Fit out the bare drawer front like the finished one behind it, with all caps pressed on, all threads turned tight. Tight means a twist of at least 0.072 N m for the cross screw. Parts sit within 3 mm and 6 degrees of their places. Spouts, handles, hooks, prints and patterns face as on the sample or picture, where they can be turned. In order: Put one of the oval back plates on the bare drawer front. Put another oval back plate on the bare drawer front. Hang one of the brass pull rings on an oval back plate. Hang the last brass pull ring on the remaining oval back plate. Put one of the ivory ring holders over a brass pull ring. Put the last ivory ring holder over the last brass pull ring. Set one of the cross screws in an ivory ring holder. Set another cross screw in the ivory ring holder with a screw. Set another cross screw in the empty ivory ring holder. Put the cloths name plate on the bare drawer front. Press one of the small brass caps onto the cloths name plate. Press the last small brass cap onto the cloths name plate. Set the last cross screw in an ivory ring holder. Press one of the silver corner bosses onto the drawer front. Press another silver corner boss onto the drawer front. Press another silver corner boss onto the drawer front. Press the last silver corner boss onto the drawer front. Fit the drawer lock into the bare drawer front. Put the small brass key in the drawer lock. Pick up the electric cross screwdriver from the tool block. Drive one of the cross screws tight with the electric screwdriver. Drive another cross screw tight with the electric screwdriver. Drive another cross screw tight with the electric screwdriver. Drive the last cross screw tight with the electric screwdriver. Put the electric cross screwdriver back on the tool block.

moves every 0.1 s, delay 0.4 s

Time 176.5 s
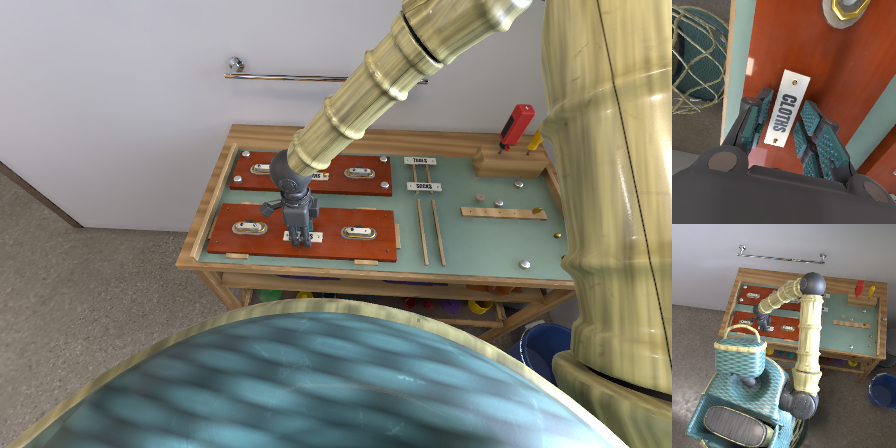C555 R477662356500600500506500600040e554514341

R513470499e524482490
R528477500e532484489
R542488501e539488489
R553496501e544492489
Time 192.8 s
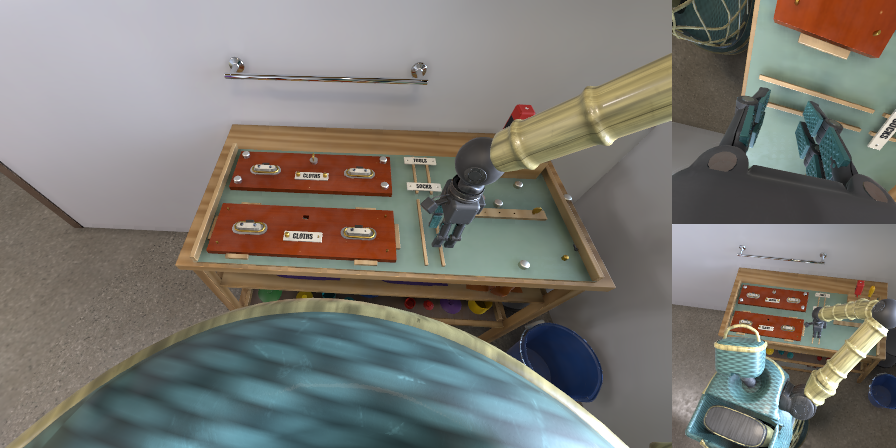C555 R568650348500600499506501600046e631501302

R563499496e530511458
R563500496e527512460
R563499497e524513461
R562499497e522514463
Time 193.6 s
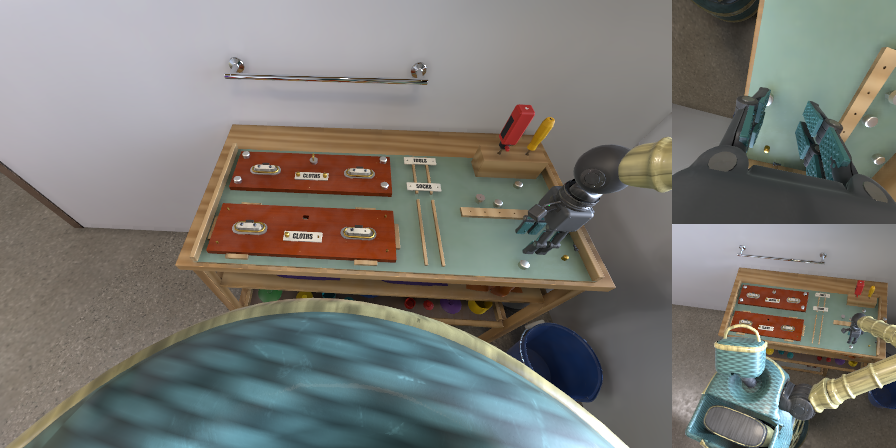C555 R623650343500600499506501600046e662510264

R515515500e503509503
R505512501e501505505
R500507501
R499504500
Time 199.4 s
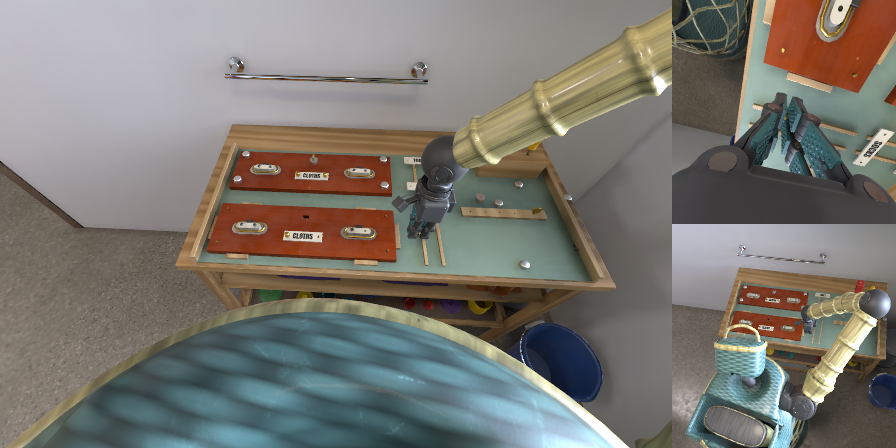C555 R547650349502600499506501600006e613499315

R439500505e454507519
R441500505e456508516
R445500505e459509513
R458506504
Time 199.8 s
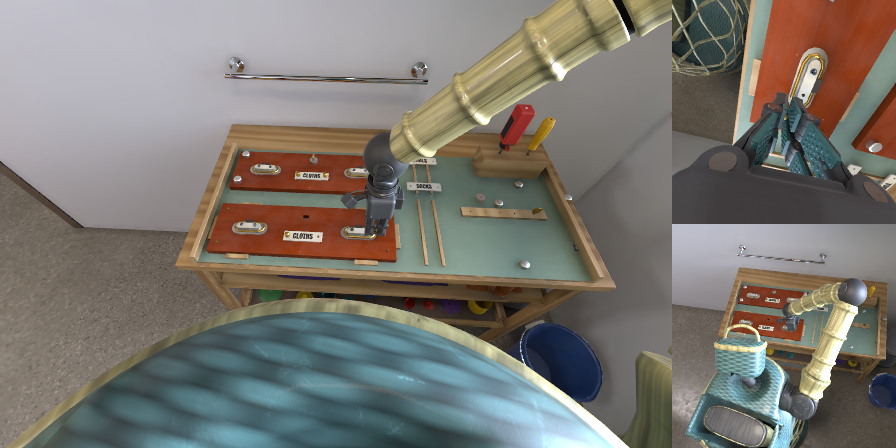C555 R521650352502600499506501600006e592500326

R473512502
R486514501
R496512501
R500508500
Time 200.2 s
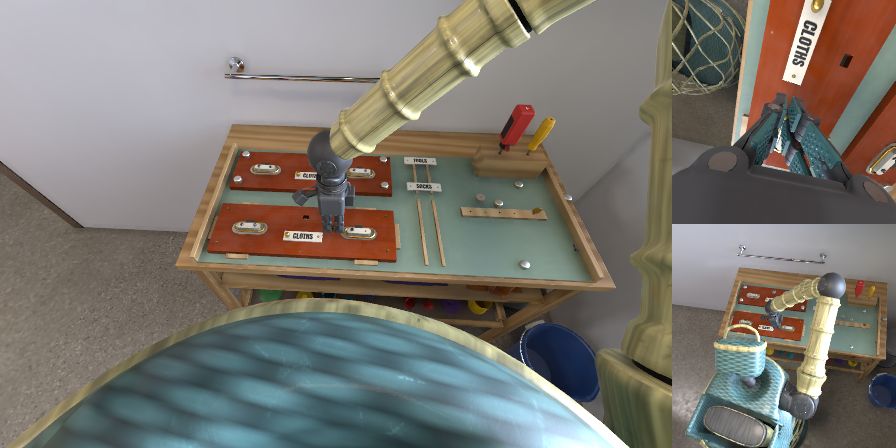C555 R493650354502600499506501600006e569504335

R500505500
hold
hold
hold
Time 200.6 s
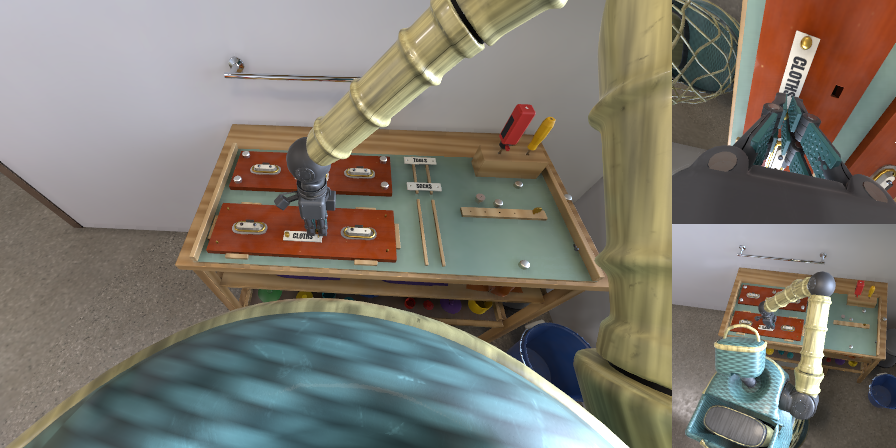C555 R488655355502600499506501600006e564507337

hold
hold
R501500500
hold
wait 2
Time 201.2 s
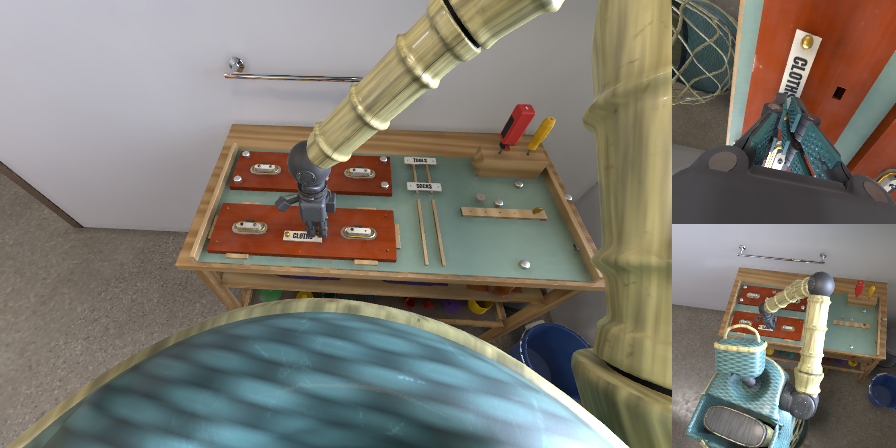C555 R487656355501600499506501600006e563508337

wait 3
R500501500
R500503501
R500505501
R500505500
R499505500
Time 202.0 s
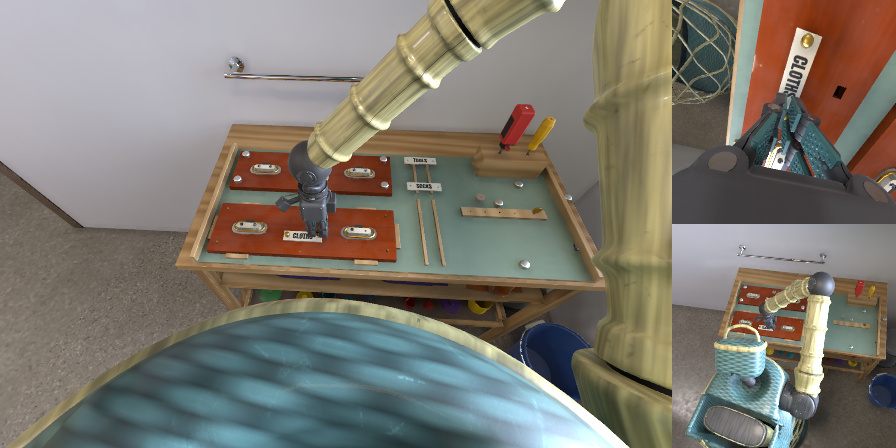C555 R488656355501600499506501600006e563508337

R499505500e500506504
R500506500e501506504
R500506500e499504502
R500506500e498504502
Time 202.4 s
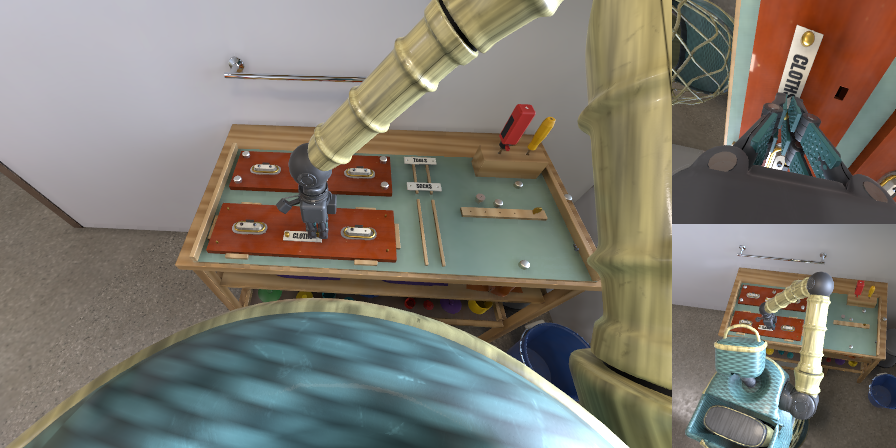C555 R488659355501600499506501600006e562509338

R500507500e497505502
R500510500e496506503
R500512500e495507504
R500500501
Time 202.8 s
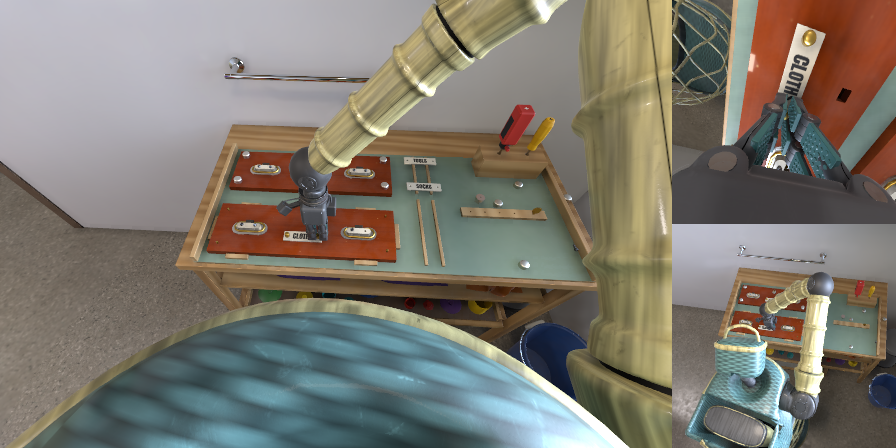C555 R488660355501600499506501600006e562511339

hold
hold
hold
hold
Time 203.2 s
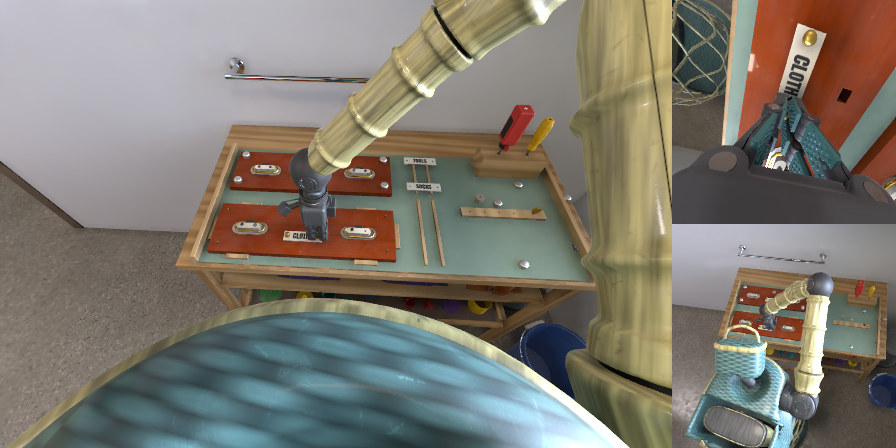C555 R488661355501600500506500600005e562511340

hold
R500499500500500500514
hold
R500498500
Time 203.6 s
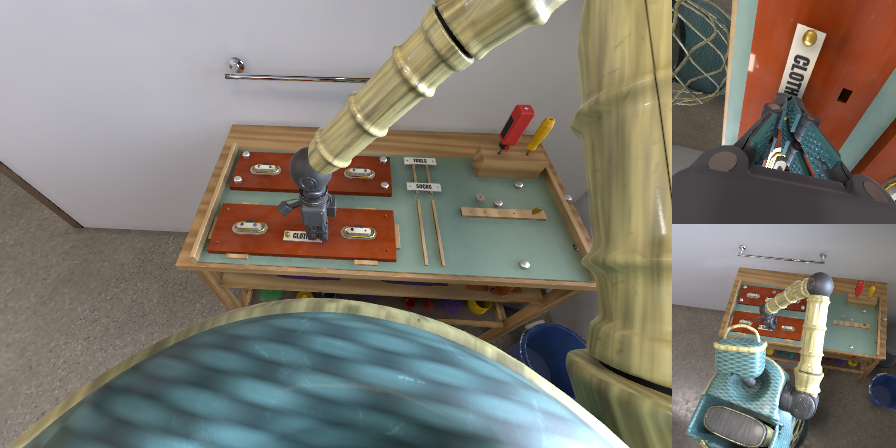C555 R488661355501600499506501600005e562511339

hold
hold
hold
hold
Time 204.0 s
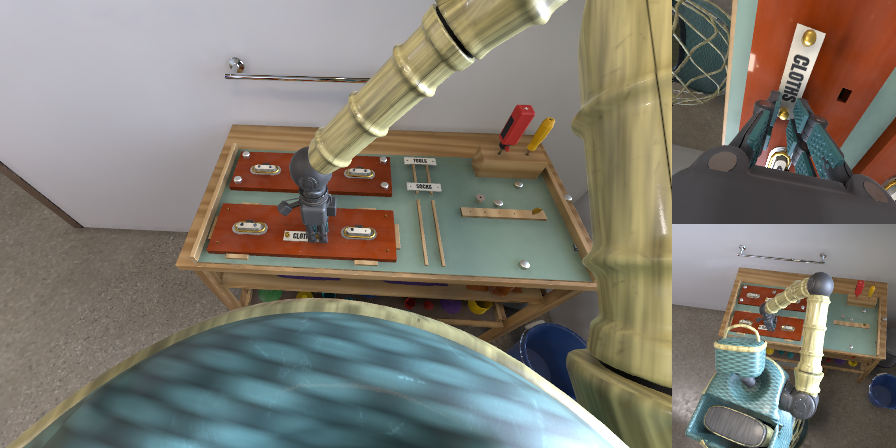C555 R488661355501600499506501600020e562511339

hold
R499493500
R500484500500500500520
R507476499
R516474499e525485488
R530481499e535488488
R544491499e540491487
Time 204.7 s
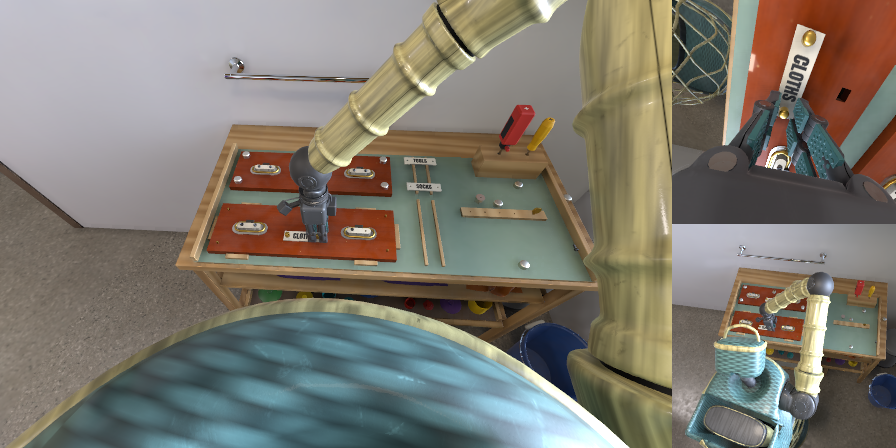C555 R488659355501600499506501600020e563510338

R553497499e544493486
R558500498e547495484
R560500498e548495482
R560500498e548496480
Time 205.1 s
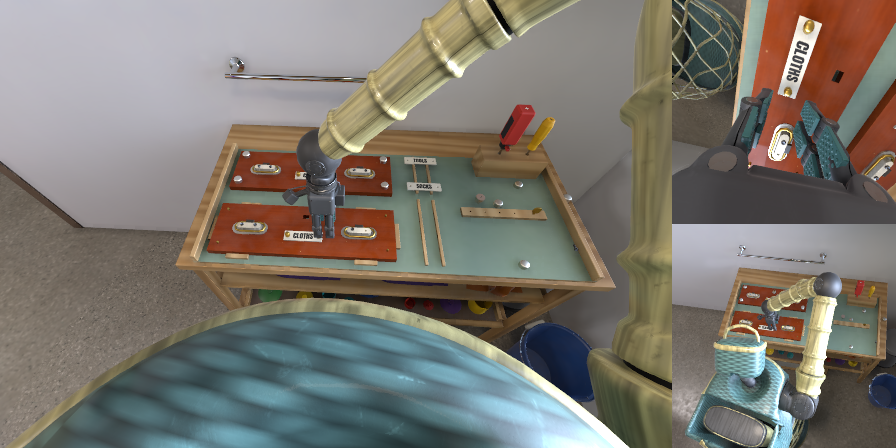C555 R495650355502600499506501600040e573504334

R560500498e548499478
R560500498
R560499499
R560499498e546502471
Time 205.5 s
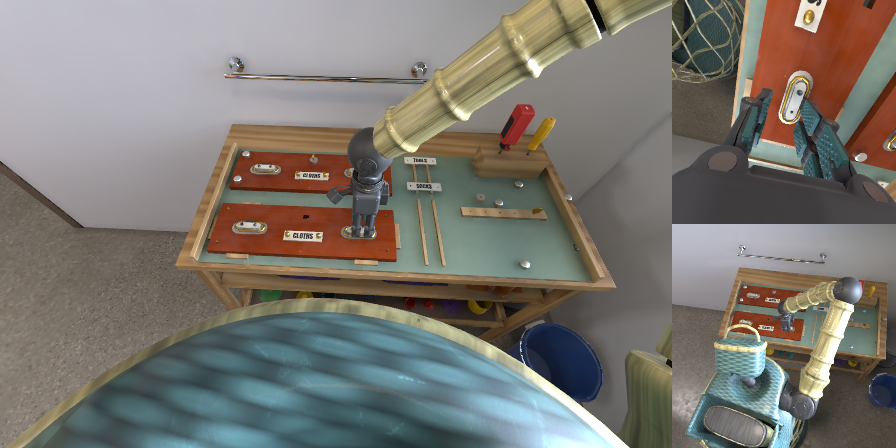C555 R519649354501600499506501600040e593501326

R560500498e547505469
R561500499e544505467
R560500499e541505466
R560500498e539506465
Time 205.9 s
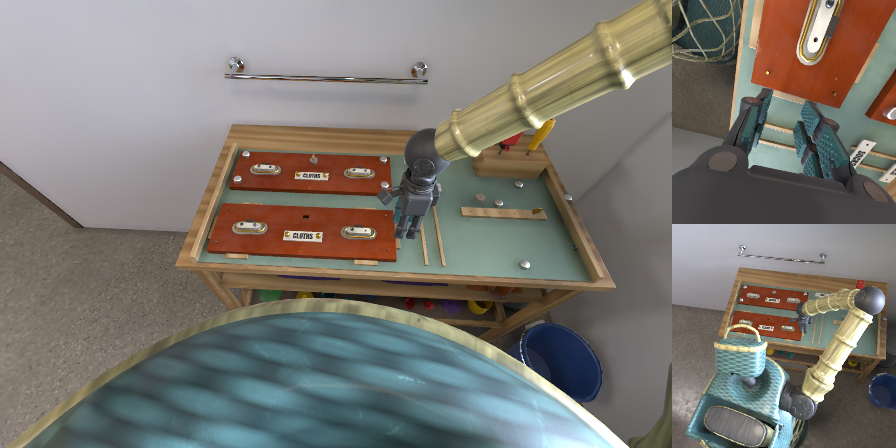C555 R546649353501600499506501600040e614500315

R560500499e537507464
R560499499e535509463
R560500498e533510463
R560499499e530510463
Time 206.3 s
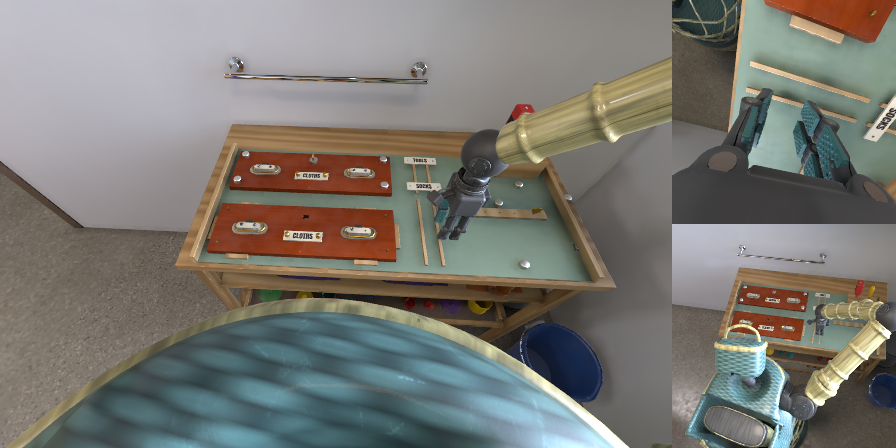C555 R572649352501600499506501600040e634503300

R560499499e527511464
R560500499e525512465
R561500499e523513467
R560500499e520514469
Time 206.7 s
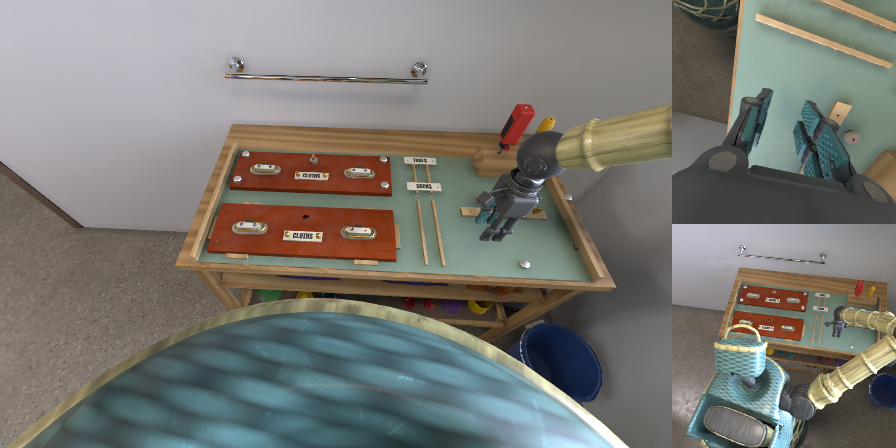C555 R599649351501600499506501600040e651507283

R556500500e517513473
R549503499e513513479
R535511500
R521518501
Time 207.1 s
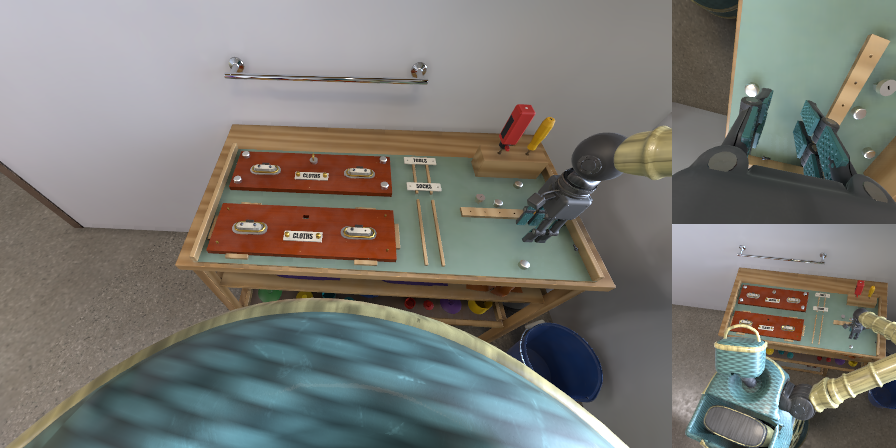C555 R625649350500600499506501600040e662514267

R510517501
R502513501
R499507500
R499503500
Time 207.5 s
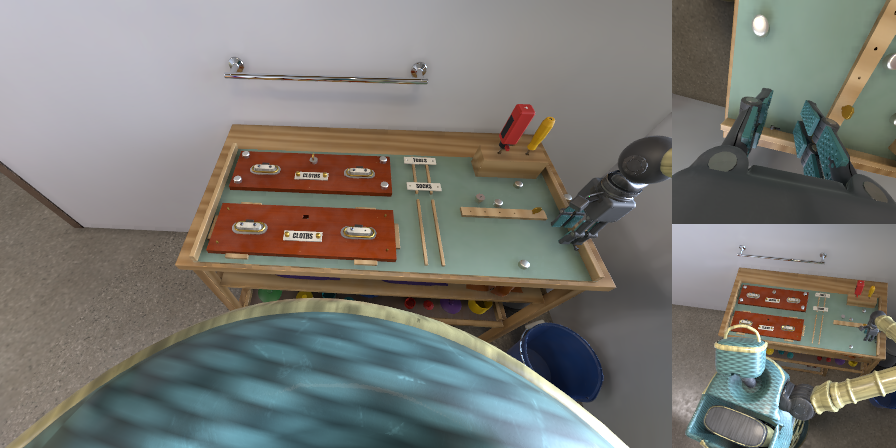C555 R646651350500600499506501600040e669520258

hold
hold
R499500500
hold
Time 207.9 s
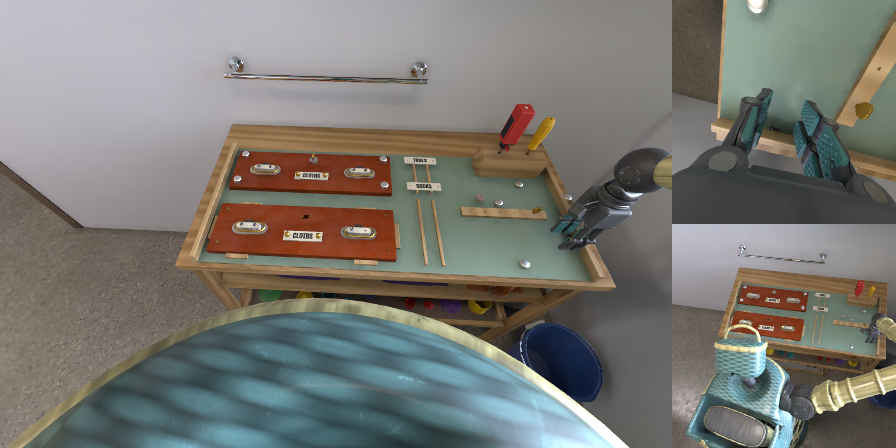C555 R649657350501600499506501600040e669522261

hold
hold
R499499500
hold
hold
R499499500
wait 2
R504504500500500500490
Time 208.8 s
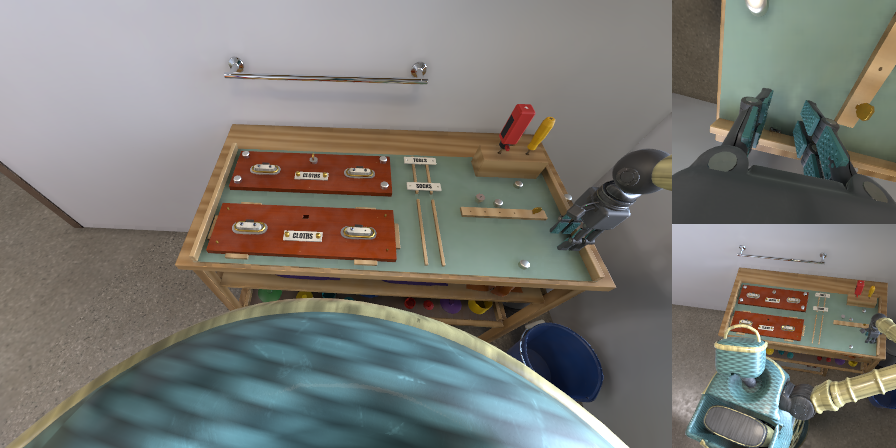C555 R649658350501600499506501600040e669522261

R509508500
R512511499
R512511499
R509508499501499500500
R505504500e504507496
R501501500500500500500
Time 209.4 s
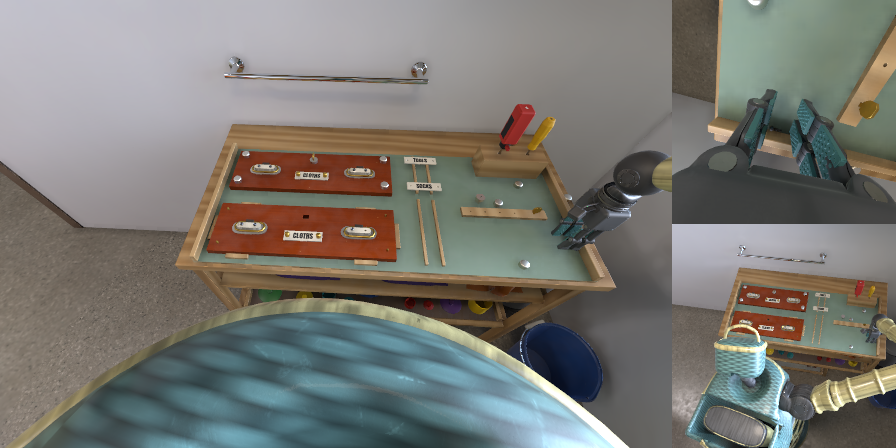C555 R651659350501600499506501600030e669524261

R500500500
hold
hold
hold
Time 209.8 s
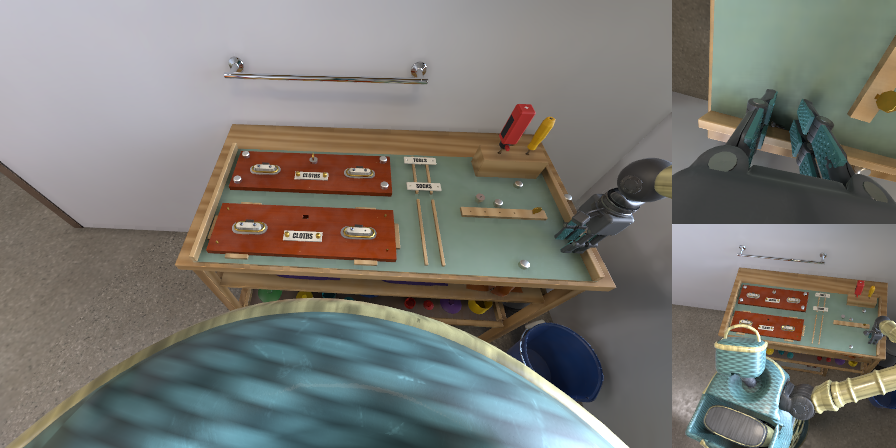C555 R655663350501600500505500600030e671527261

R500502500
R501504500
R502504500
R501503500
R500502500
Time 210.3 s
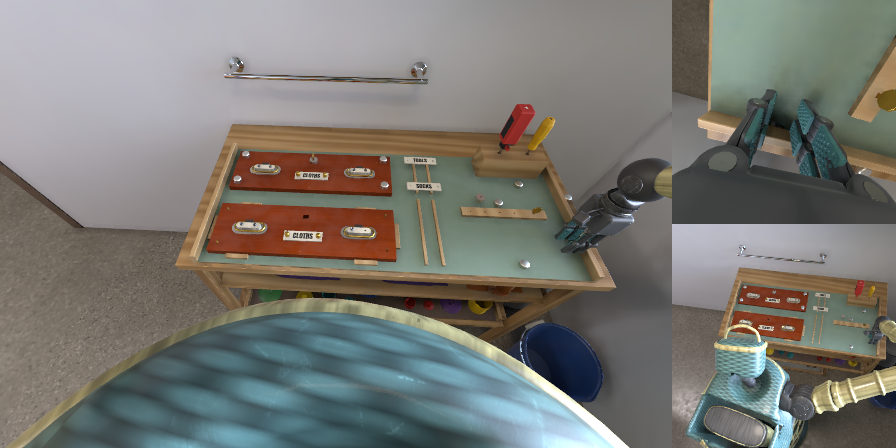C555 R655663350501600499505501600030e671527261

R500502500
R500502500
R500502500
R499499500
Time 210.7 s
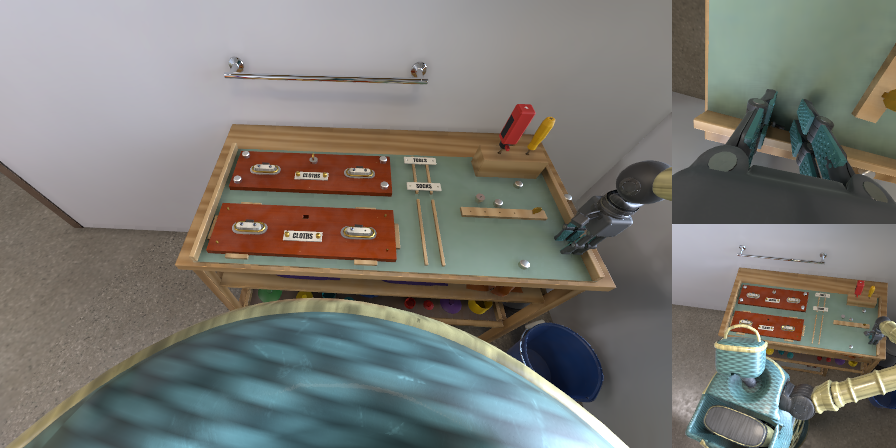C555 R655665350501600499505501600030e671528262

hold
R500500500
hold
hold
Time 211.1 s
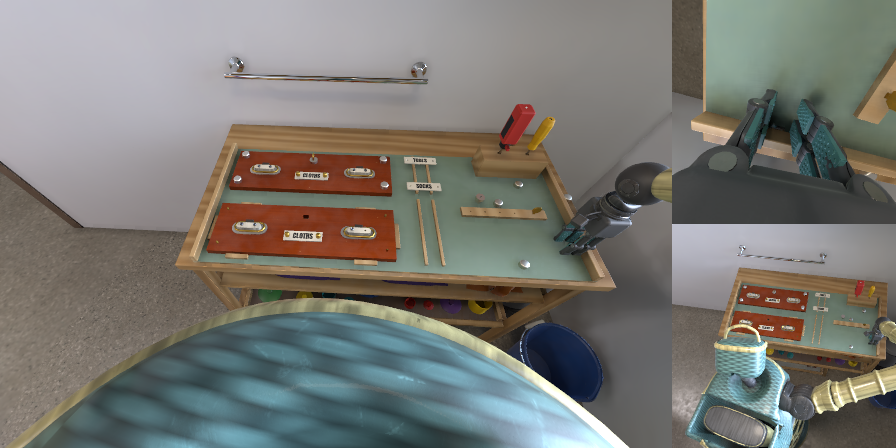C555 R656666350501600499505501600030e671528262

hold
hold
R500499500500500500470
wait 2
R500500500
hold
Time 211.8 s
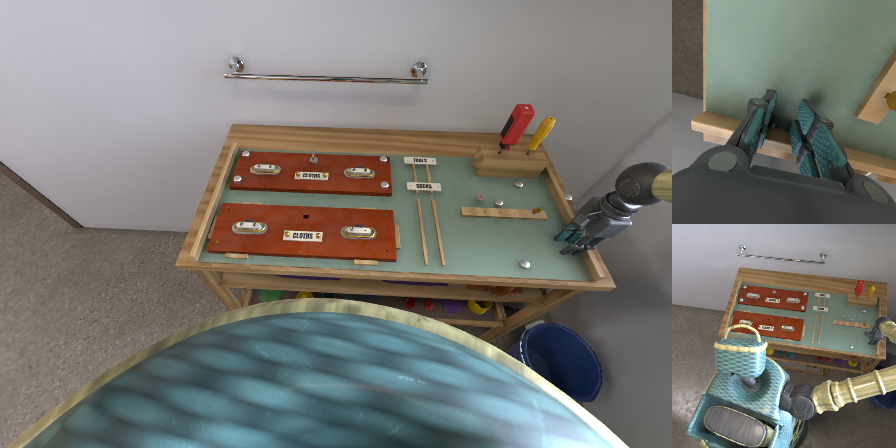C555 R656666349501600499505501600030e671528262

hold
R497494500
R495488500500502500500
R494489502500507500500
R494493503500513500500
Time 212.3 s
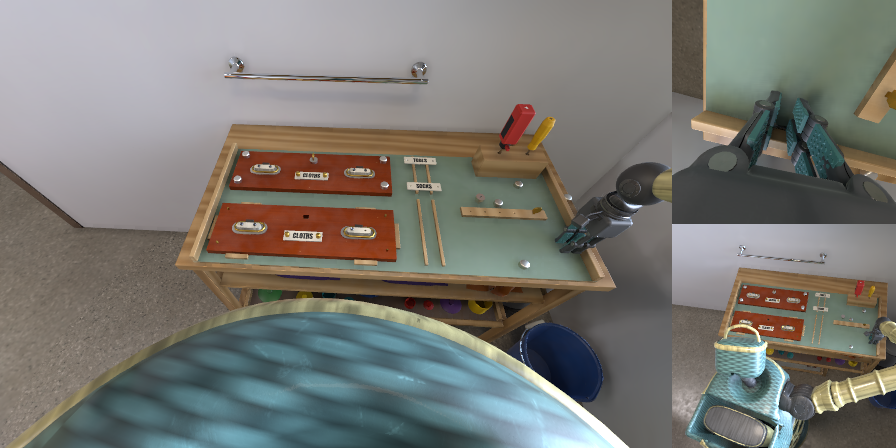C555 R656666349501600499505501600019e671528262

R494495504500521500500e495493507
R494496505500527500500e494492508
R494497504500526500500e493492510
R495498504499521500500e494494509
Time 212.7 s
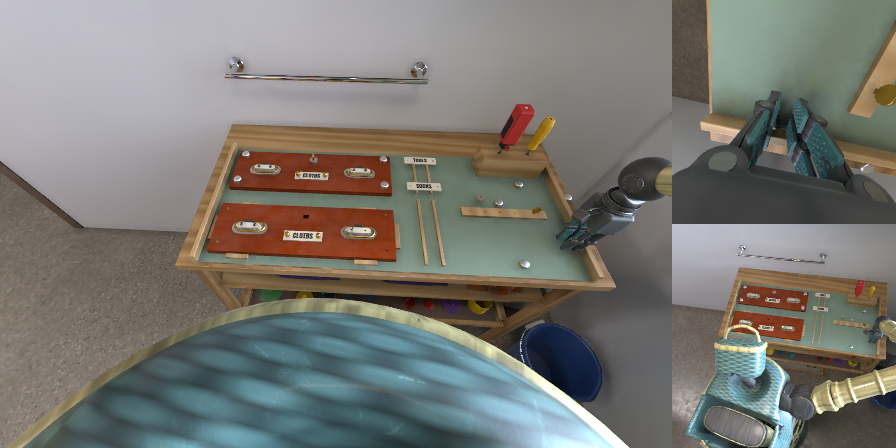C555 R654662350501600500513500599019e670526261

R497502503500512500500e496497508
R499507501500505500500
R499507500500502500500
R499504500
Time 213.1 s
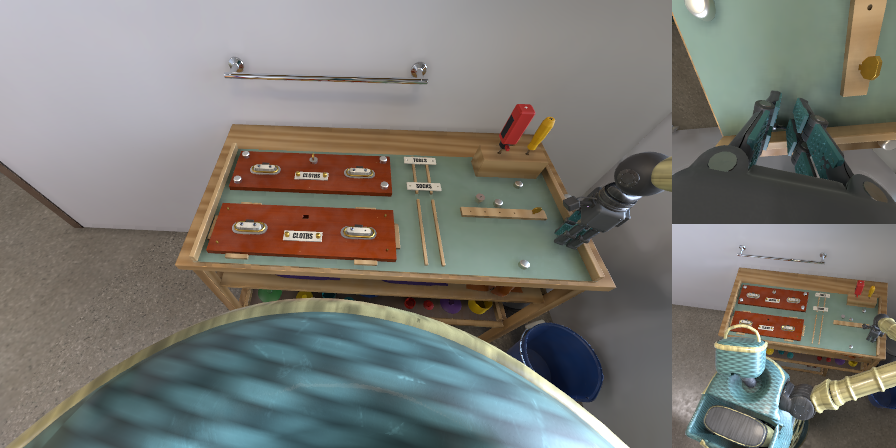C555 R652661352500600499550501586019e667522266

hold
hold
R500500500
R500502500
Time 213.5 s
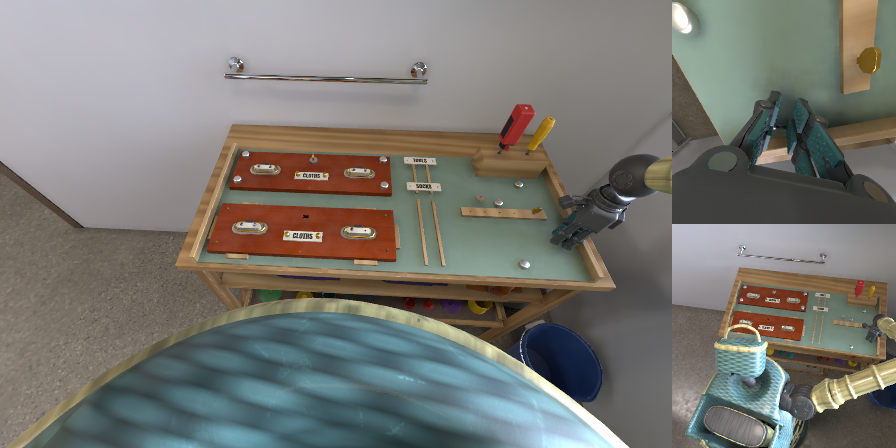C555 R651664352500600499555501584019e666522268

R499504500
R499504500
R499504500
R499504500
R500504500
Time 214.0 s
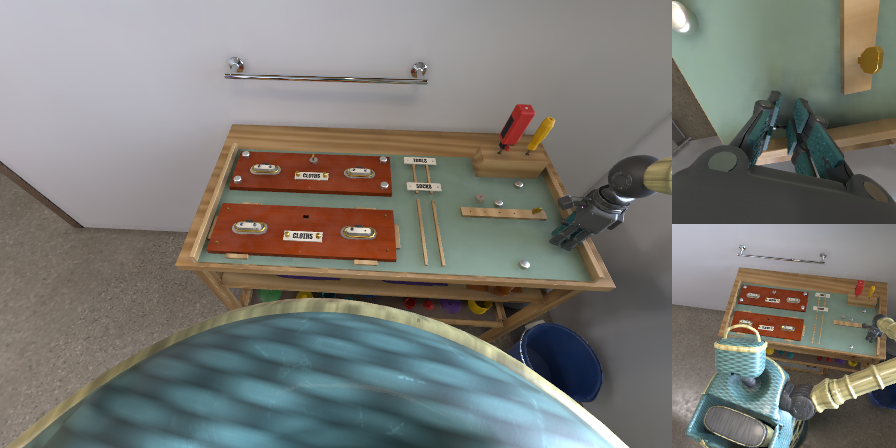C555 R652664352500600499555501584019e666523268

R500499500
hold
hold
hold
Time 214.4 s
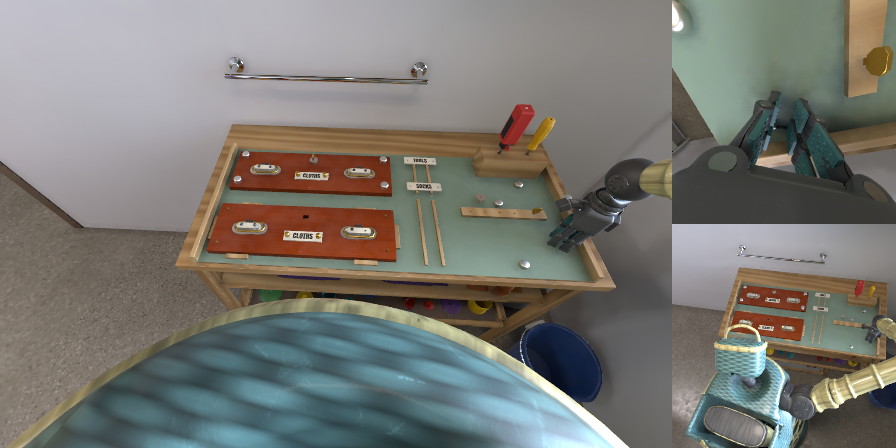C555 R652666352500600499555501584019e666523270

hold
R499500500
R499500500500500500510
hold
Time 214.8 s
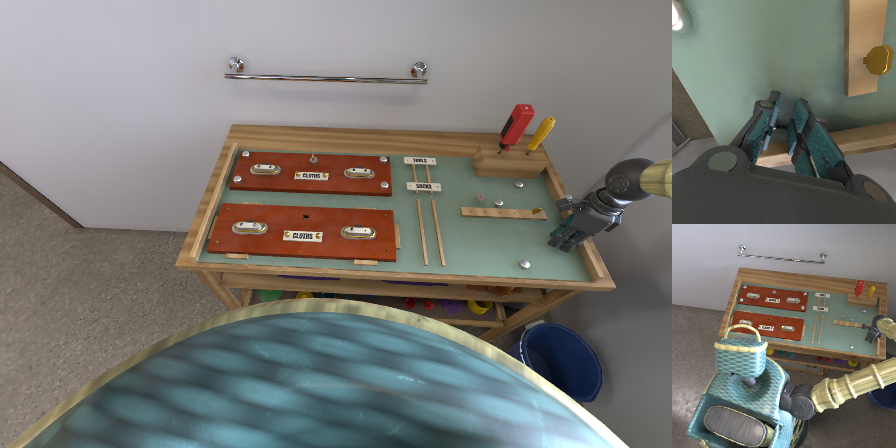C555 R652666352500600499554501584019e666523269

hold
hold
hold
hold
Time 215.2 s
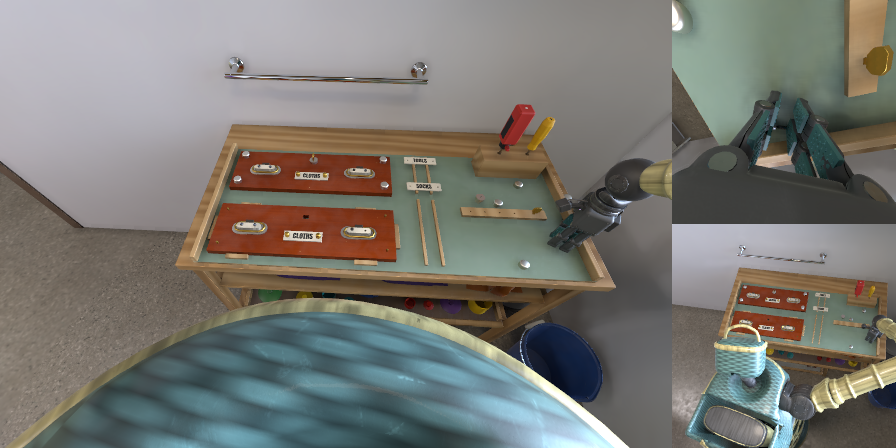C555 R652666352500600499554501584020e666523270

R500492500
R500484500500500500511
R499477499500497500500
R499475498500492500500
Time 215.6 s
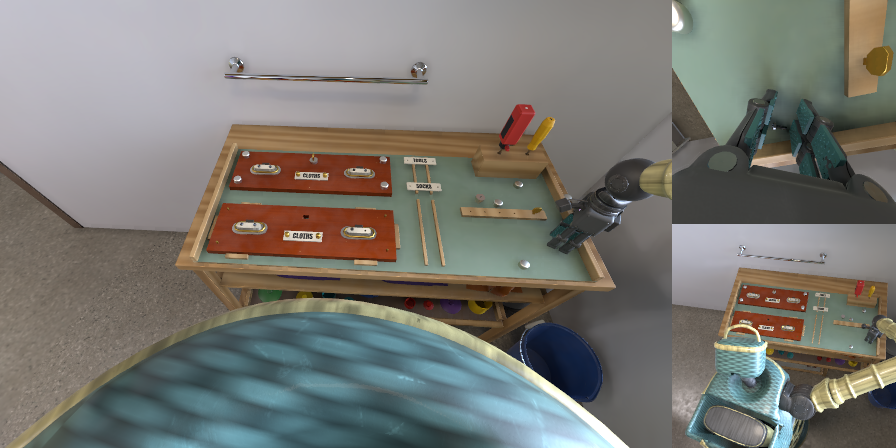C555 R652666352500600499554501584029e666523270

R499481497500485500500e505497483
R499490495500479500500e507504485
R499497493500472500500e508507486
R499499493500467500500e508509486
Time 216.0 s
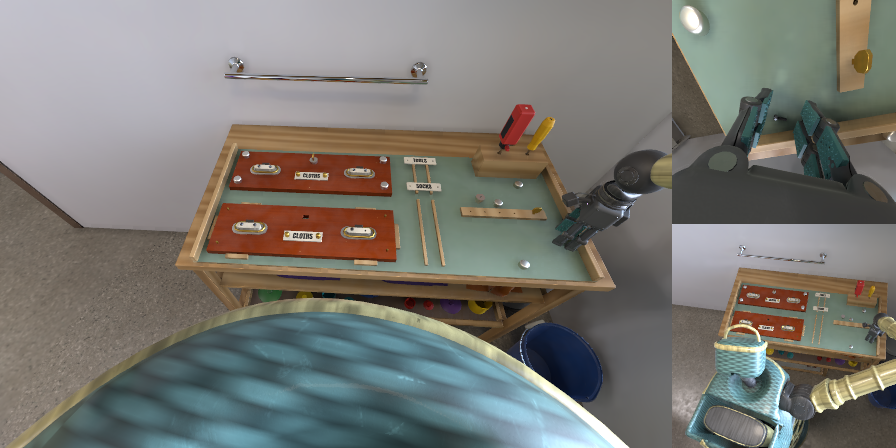C555 R652659352500600499552501586040e666520266

R498500492500465500500e508510486
R498499492500464500500e508509486
R499499492500464500500e508509486
R499500492500464500500e507509487
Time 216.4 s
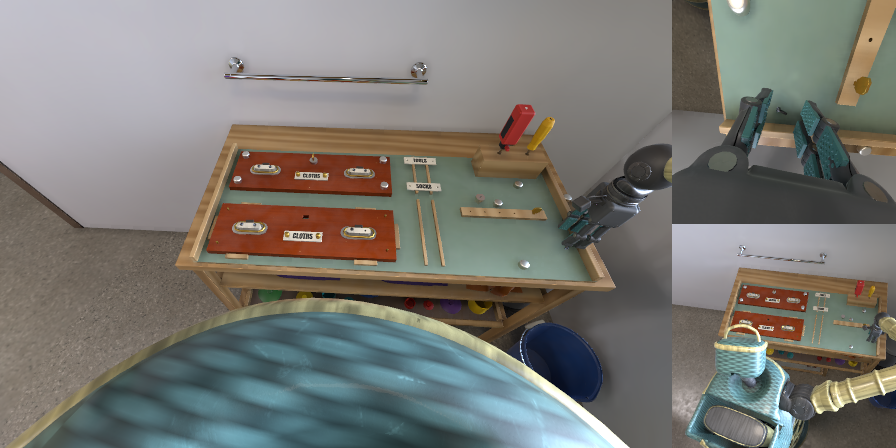C555 R651655349500600500512500599040e669522258

R499500492500464500500e506508487
R499500493500466500500e505507489
R498500494500473500500e504506491
R499501496500480500500e503505494
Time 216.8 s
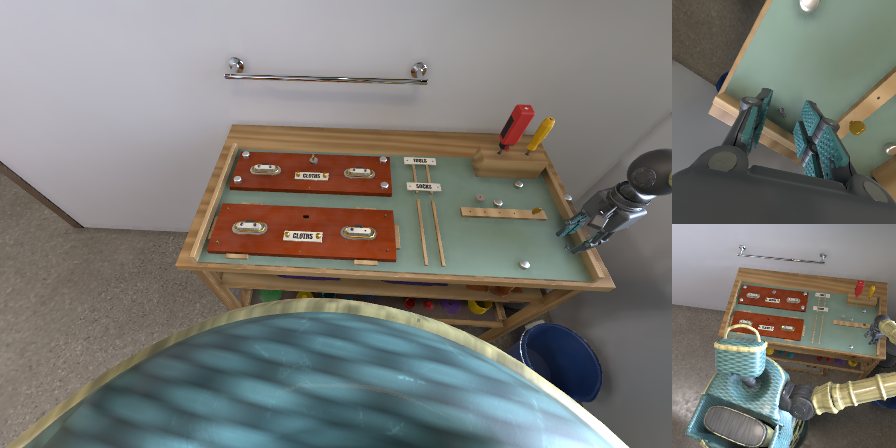C555 R651655346500600500465500594040e672525253

R499504497500488500500e502504498
R499508498500494500500e501504502
R499507499e500503504
R499504500e500502502
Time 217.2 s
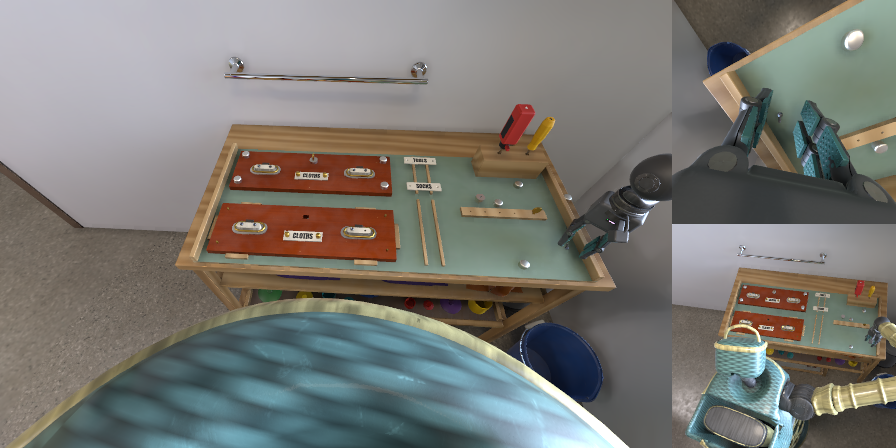C555 R651655344501600500427500568040e674528248

hold
hold
hold
hold
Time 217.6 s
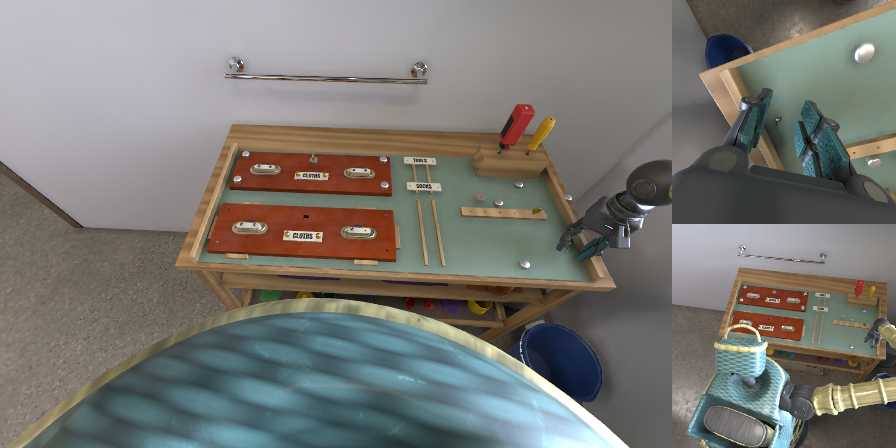C555 R651658343500600500421500562040e675530248

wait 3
R500500501500499499478
R501501503500497499500
R502502504500495500500
R502502505500495500500
R502503503500496500500
R500504501
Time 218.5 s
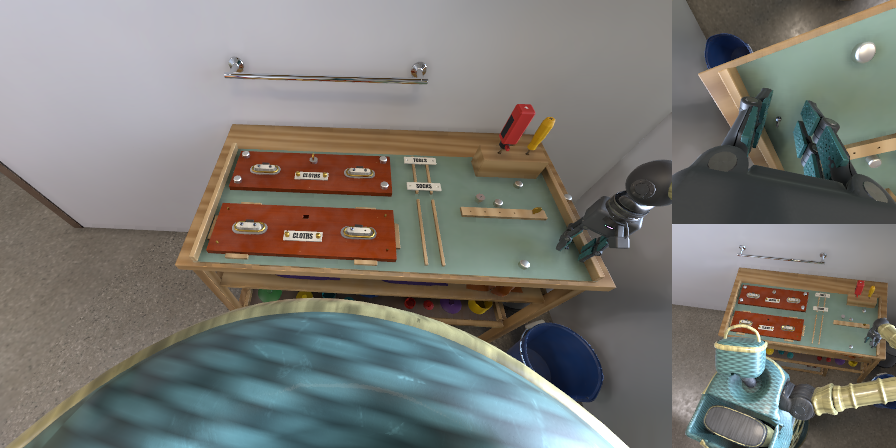C555 R651658343501600500421501561037e675529250

R499504499
R499504499
R499505499
R500505499
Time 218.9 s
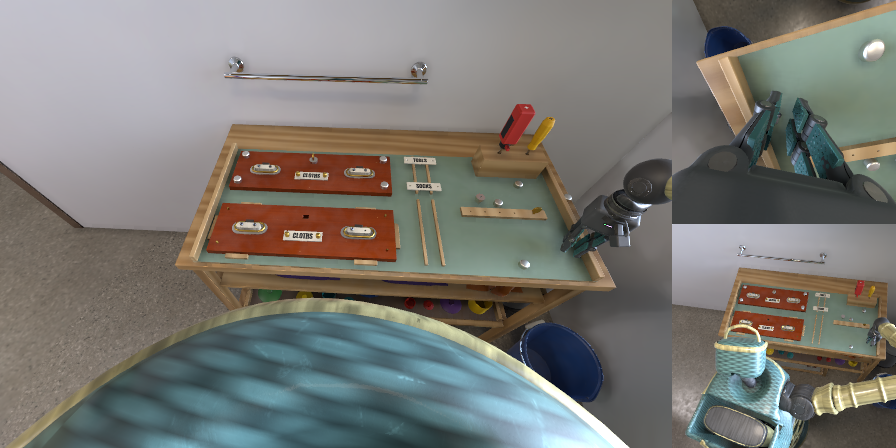C555 R652659345501600500417501556018e674530251

R500505498
R499505498
R499505499
R499505499
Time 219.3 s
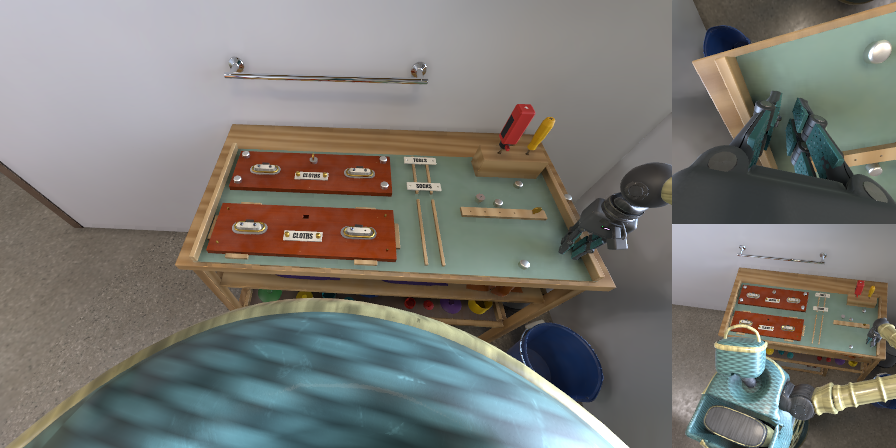C555 R652661345501600500417501555018e674531252

R499505499
R499504499
R499503499
R499503499
